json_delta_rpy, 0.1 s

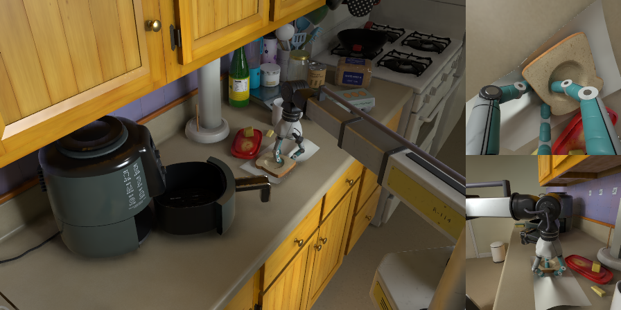R 716 270 14, -10 11 -99, 38 92 7, 39, tips 0 -28 144, 20 12 145, -24 19 144. Camera -451 609 881, 81 -11 -58, -14 -99 0

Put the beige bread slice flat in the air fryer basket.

{"arm": {"position": {"x": 0.0, "y": 0.1, "z": 0.0}, "grip": 0.22}}
